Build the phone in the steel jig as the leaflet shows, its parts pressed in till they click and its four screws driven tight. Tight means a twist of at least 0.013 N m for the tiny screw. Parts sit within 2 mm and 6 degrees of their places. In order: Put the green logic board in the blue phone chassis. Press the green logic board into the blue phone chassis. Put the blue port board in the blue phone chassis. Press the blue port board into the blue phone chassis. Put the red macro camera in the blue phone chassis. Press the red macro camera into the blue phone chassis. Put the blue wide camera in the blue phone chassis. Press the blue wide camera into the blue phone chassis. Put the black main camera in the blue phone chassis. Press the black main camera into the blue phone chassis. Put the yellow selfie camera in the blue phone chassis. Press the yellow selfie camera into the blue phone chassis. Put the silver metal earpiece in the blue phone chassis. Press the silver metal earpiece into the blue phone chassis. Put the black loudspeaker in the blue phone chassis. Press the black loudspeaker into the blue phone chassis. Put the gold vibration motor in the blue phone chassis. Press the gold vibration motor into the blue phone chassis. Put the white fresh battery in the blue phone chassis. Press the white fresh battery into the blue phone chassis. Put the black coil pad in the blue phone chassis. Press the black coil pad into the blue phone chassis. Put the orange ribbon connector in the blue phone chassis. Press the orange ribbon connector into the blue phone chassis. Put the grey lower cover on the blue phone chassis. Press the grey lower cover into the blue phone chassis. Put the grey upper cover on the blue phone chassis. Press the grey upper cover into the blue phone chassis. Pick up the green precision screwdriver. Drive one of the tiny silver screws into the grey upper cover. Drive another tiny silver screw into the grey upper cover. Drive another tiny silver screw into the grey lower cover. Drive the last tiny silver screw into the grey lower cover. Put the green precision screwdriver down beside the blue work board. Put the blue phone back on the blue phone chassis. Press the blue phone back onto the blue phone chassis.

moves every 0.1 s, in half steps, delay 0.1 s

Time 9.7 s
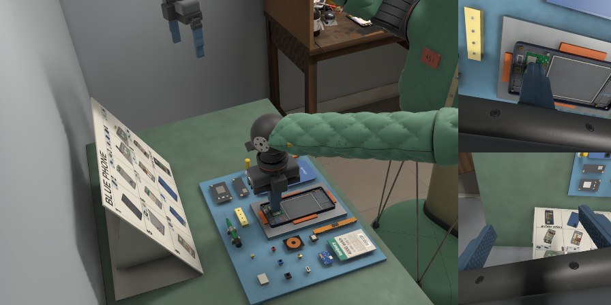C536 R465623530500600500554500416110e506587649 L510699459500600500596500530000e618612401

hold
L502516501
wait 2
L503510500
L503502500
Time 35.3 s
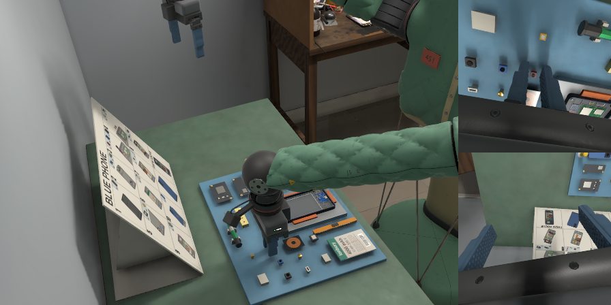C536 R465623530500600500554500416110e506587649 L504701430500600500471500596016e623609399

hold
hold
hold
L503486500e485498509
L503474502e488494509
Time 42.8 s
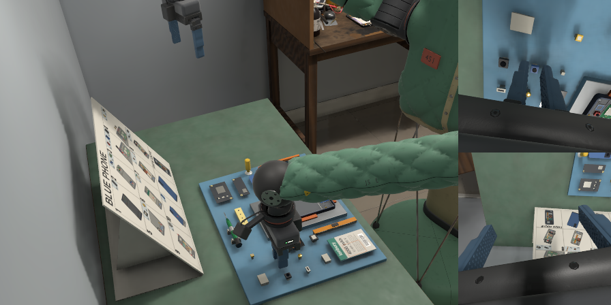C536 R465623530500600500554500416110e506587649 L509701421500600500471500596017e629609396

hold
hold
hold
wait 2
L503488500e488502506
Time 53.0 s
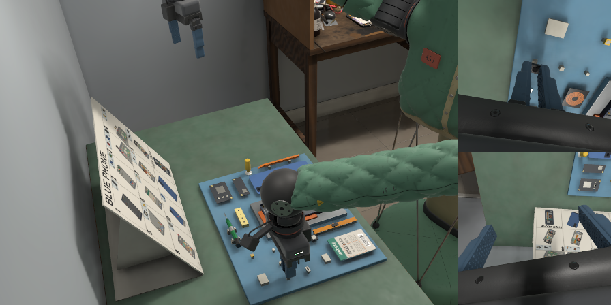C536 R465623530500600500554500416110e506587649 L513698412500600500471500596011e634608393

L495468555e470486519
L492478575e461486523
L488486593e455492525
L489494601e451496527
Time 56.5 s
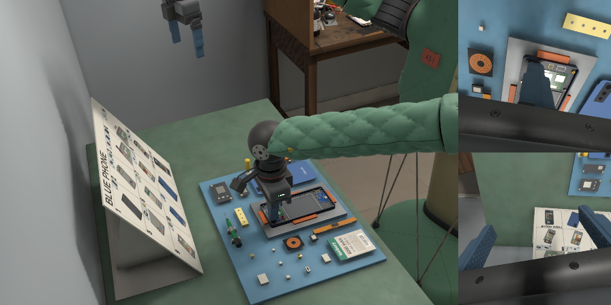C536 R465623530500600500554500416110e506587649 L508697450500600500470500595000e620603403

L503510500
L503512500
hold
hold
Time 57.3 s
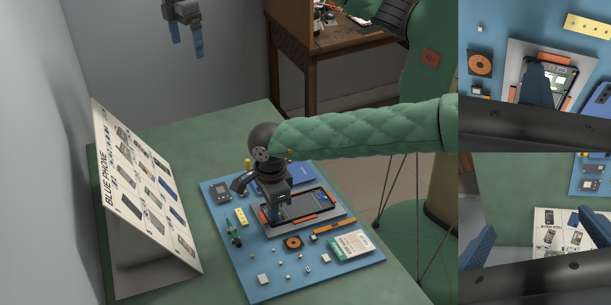C536 R465624530500600500554500416110e506587649 L508698450500600500470500595000e620603403

L479462453500500500508e488504506
L468476434500500500512e479514507
L464492426e476526504
L466502430499500502509
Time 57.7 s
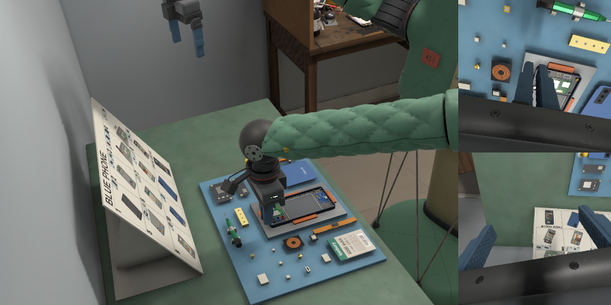C536 R465623531500600500554500416110e506587649 L503691441500600500470500595006e620601403

L472508442
L482512461
L492514478
L499512492
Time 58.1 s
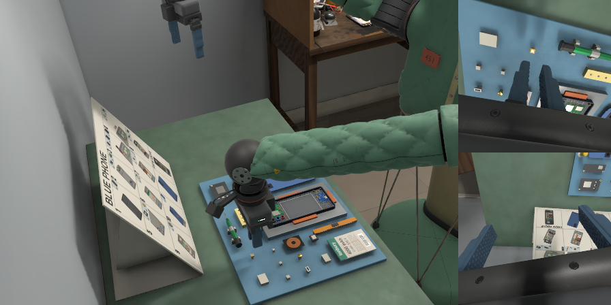C536 R465623530500600500554500416110e506587649 L496693428500600500470500595015e618606403

L503506500500498500500
L503500500
hold
hold
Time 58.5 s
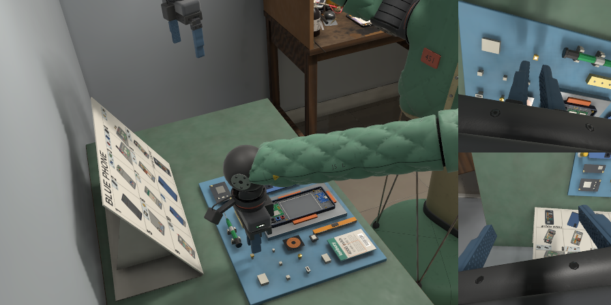C536 R465623530500600500554500416110e506587649 L496695427500600500469500595015e617608403

hold
L503504500
L502514501500502500500
L502520501e478520508
L503520500500502500500e478518508
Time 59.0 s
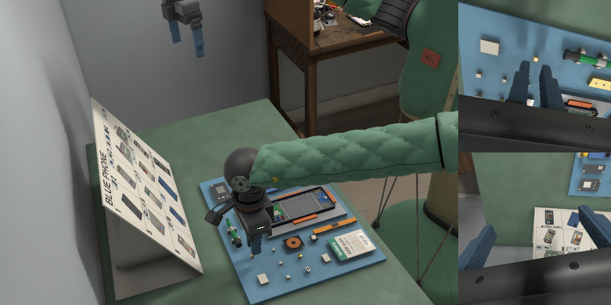C536 R465623530500600500554500416110e506587649 L496697427500600500470500595015e617609403

L504514498
L504508498
hold
L503500500
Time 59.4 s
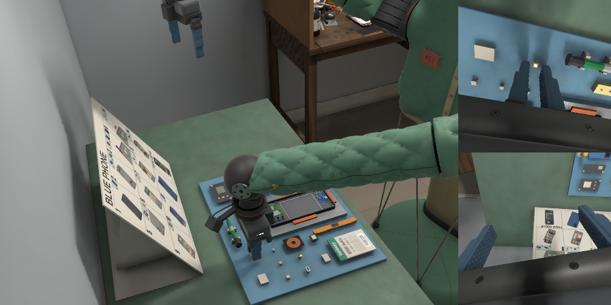C536 R465623530500600500554500416110e506587649 L496701427500600500471500596015e616610403

L503498500500500500485
hold
hold
hold
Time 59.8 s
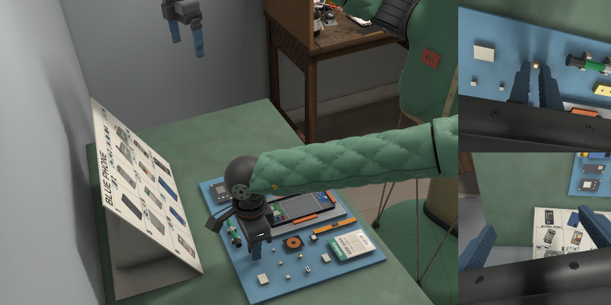C536 R465623530500600500554500416110e506587649 L496701427500600500471500596006e616610403

hold
hold
L503488500
L503476502
L505466509
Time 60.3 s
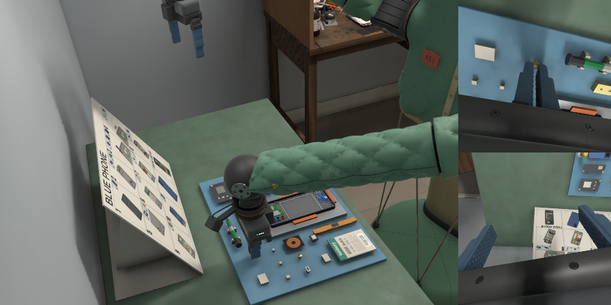C536 R465623530500600500554500416110e506587649 L496700427500600500471500596006e616610403

L510460520
L518466539e493486509
L524476554e491486511
L530484569e493490509
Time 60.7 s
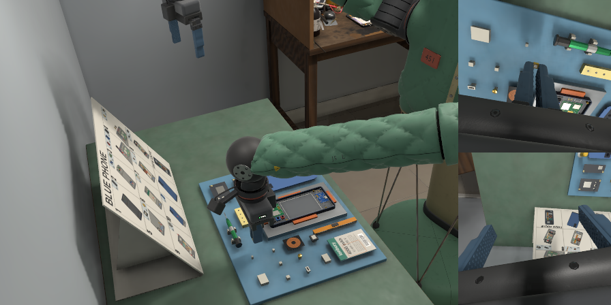C536 R465623530500600500554500416110e506587649 L498693434500600500471500596006e618605403

L532492576e490494510
L530498572e486494512
L526502561
L521506547
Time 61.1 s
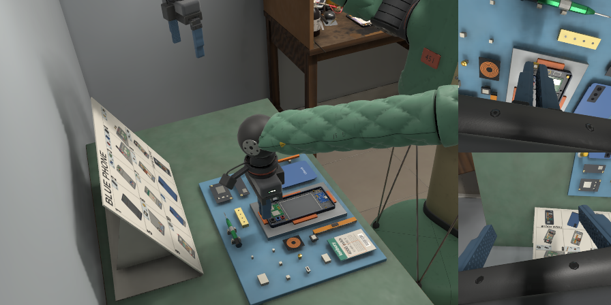C536 R465623530500600500554500416110e506587649 L504692449500600500471500596006e618600405

L517510536
L511510519
L507510508
hold
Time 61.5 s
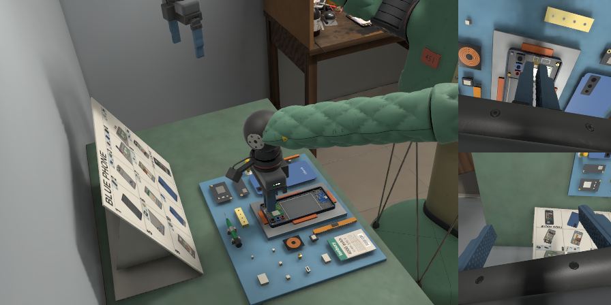C536 R465623530500600500554500416110e506587649 L507695456500600500471500596006e617600406

hold
hold
hold
L501504498
L501512498
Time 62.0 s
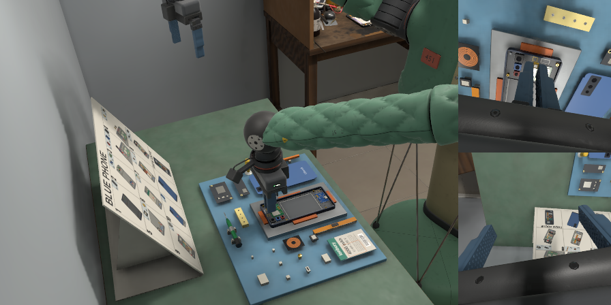C536 R465623530500600500554500416110e506587649 L507695456500600500471500596006e617601406

L503514500
L503508500
L503502500
L503500500499500502510
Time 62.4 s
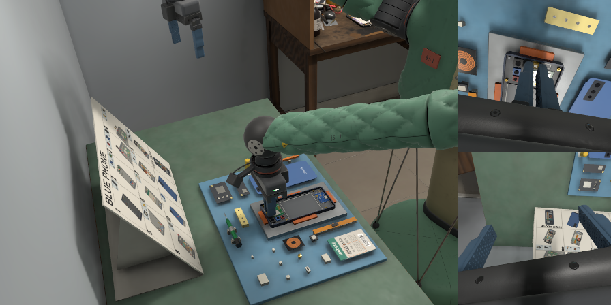C536 R465623530500600500554500416110e506587649 L507698456500600500471500596006e616602405

L503500500499500502504
L503498500
hold
hold
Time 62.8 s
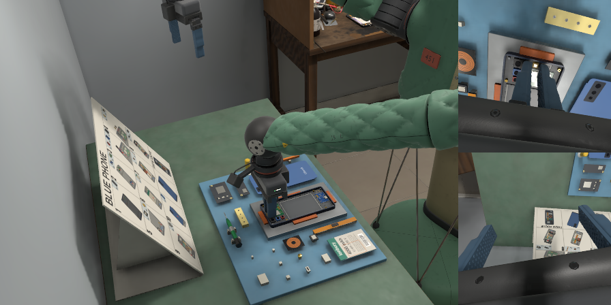C536 R465623530500600500554500416110e506587649 L507698456500600499471500596009e616602405

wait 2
L503494500
L503492500
L503492500
L501494498500500500491
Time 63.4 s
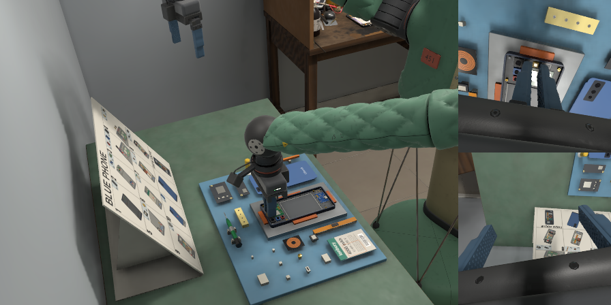C536 R465623530500600500554500416110e506587649 L507698456500600499471500596009e617602405

hold
hold
hold
L504498501
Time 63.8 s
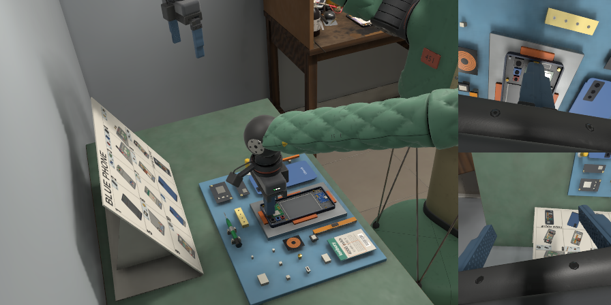C536 R465623530500600500554500416110e506587649 L506698456500600499471501596000e616602405

L504504501e485510506
L503510500e486512505
L501510498
L503514500
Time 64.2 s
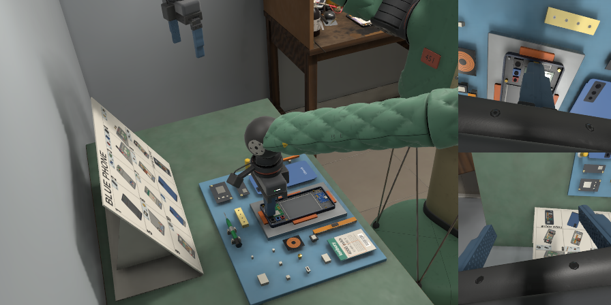C536 R465623530500600500554500416110e506587649 L507699456500600499471500596000e616602406

hold
hold
hold
hold
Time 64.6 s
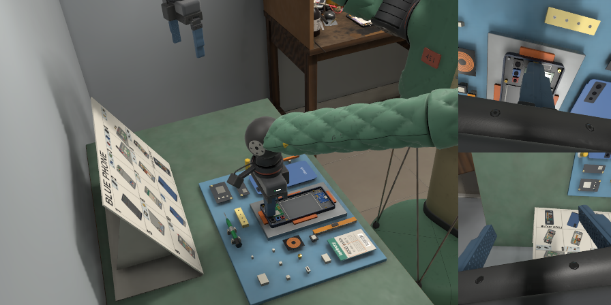C536 R465623530500600500554500416110e506587649 L507699456499600499471501596000e616602406

hold
L503500500
L504488498
L506472492
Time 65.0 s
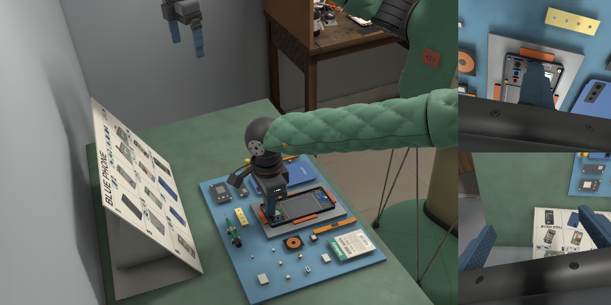C536 R465624530500600500554500416110e506587649 L506699456500600499471501596000e616602406

L511460483502500501510
L521462463502500501507e520498488
L530472442500500500510e529500482
L536484422500502500500e539510472
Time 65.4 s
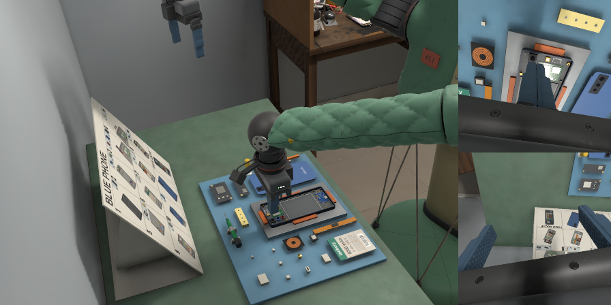C536 R465623530500600500554500416110e506587649 L509692450499600500471500596004e621600404

L540492410500502500511e546518467
L543496407500502500500e549520467
L542498411500502500506e543522471
L539500421e537522476
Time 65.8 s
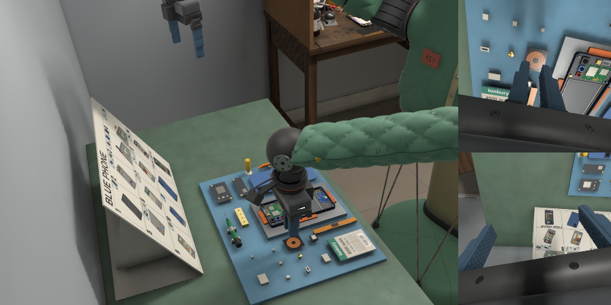C536 R465623530500600500554500416110e506587649 L517691431499600500472500596021e634601396

L534504430498502499500e528522481
L526510447e515522487
L518514461500502500500e505522491
L510516477
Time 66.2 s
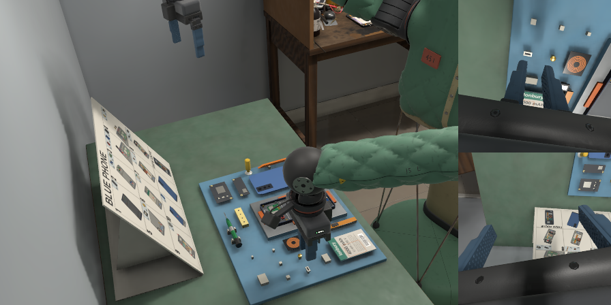C536 R465623530500600500554500416110e506587649 L524693417500600500474500596021e643604391

L506512492
hold
L502498501
hold
hold
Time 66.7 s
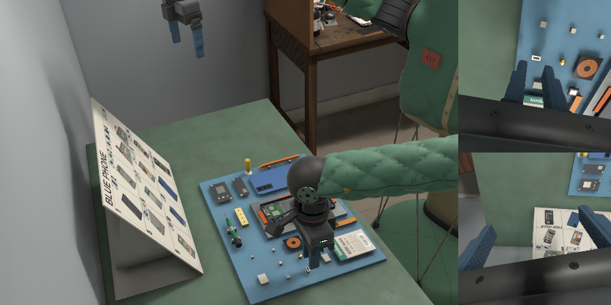C536 R465623530500600500554500416110e506587649 L524695415500600500474500597021e645605390

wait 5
L502506501500498500500
L500514503500496500500
L500520503500496500500
L503520502500496500500
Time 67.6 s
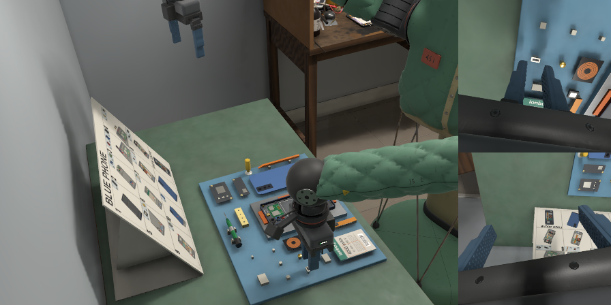C536 R465623530500600500554500416110e506587649 L524697415500600500473500596021e644606390

L504516501500496500500
L503508500
hold
L502498501
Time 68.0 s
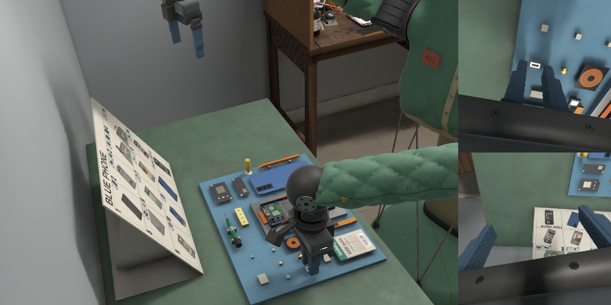C536 R465623530500600500554500416110e506587649 L524701415500600500470500595021e643608390

L502498501500500500479
hold
hold
hold
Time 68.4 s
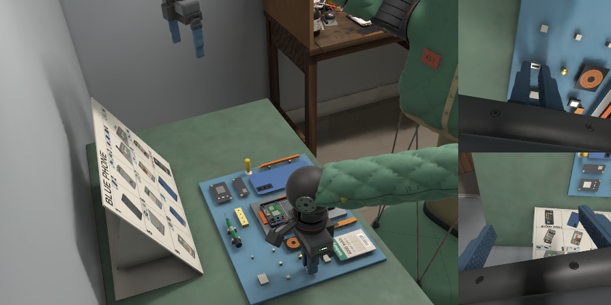C536 R465623530500600500554500416110e506587649 L524701415500600500470500595012e643608390

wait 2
L503486500e488496506
L502474501
L497464513
L492462527
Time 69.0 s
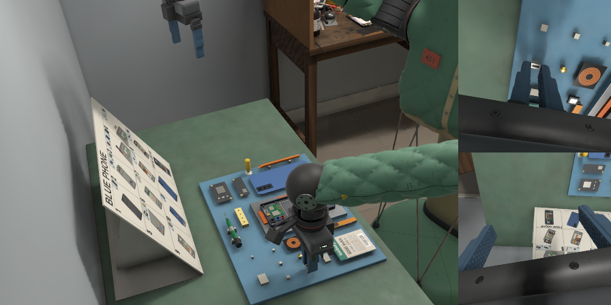C536 R465623530500600500554500416110e506587649 L524699415500600500470500595012e643606390

L481466546
L475476564e449492523
L467486581e435492531
L462492594e429492536
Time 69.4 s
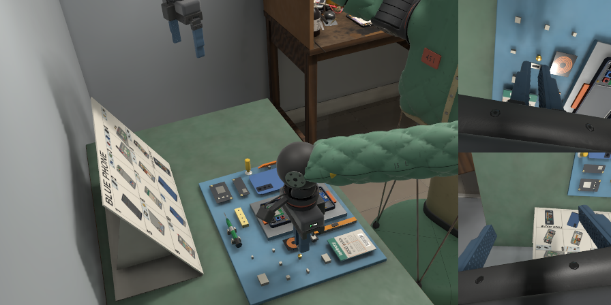C536 R465623530500600500554500416110e506587649 L520692425500600500470500596012e639603393

L462496597e425500538
L464496591e428504537
L469500582e433506537
L473502570e440506534
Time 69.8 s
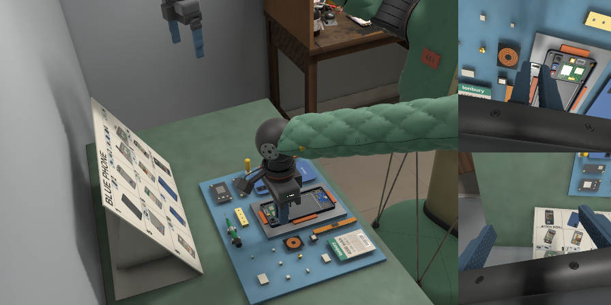C536 R465623530500600500554500416110e506587649 L511692446501600500470501595012e625600401

L478506557
L485510542
L493512522
L499510507
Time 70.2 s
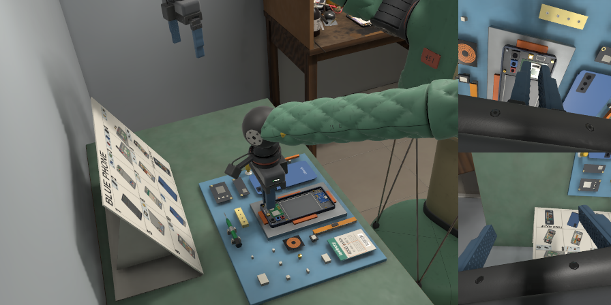C536 R465623530500600500554500416110e506587649 L506694458500600500470500595012e616600407

L503504500
hold
hold
hold
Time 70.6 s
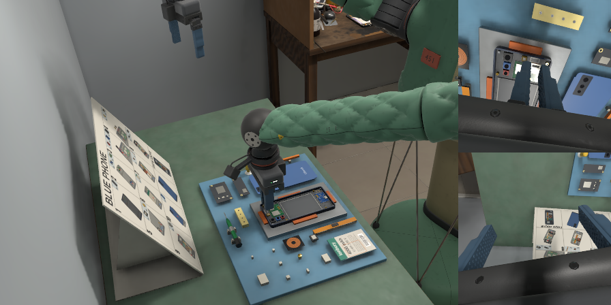C536 R465623530500600500554500416110e506587649 L505695460500600500470500595012e615601407

hold
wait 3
L504504498
L504510498
L503512500
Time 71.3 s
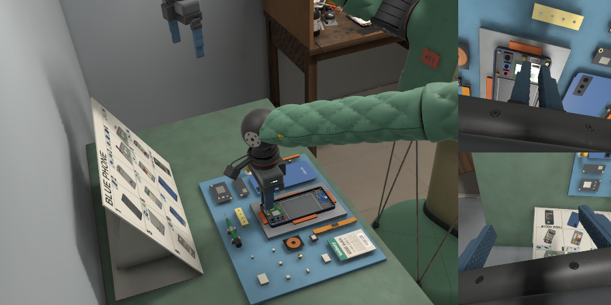C536 R465623530500600500554500416110e506587649 L505696459500600500470500595012e615601407

L503508500
L503504500
L503500500500500503510
L503498500500500503504
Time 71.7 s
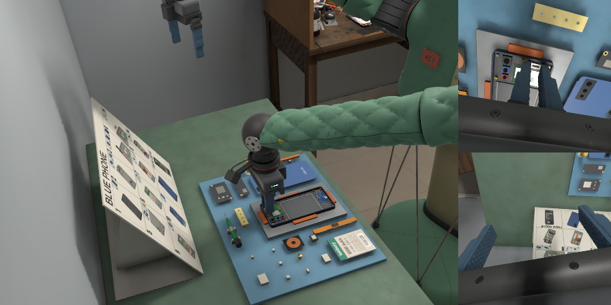C536 R465623530500600500554500416110e506587649 L505698459500600500470500595012e614602407

L503498500500500500500
hold
hold
hold
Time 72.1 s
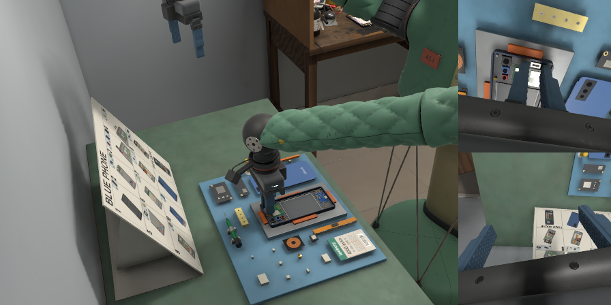C536 R465623530500600500554500416110e506587649 L505699459500600500470500596016e614602407

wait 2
L503494500
hold
L503494500
L502496501500500500484
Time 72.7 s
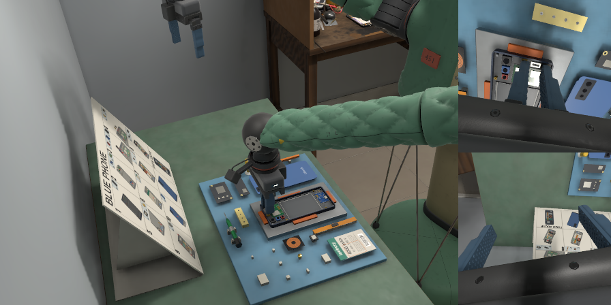C536 R465623530500600500554500416110e506587649 L505698459500600500470500595016e614602407

hold
hold
hold
hold
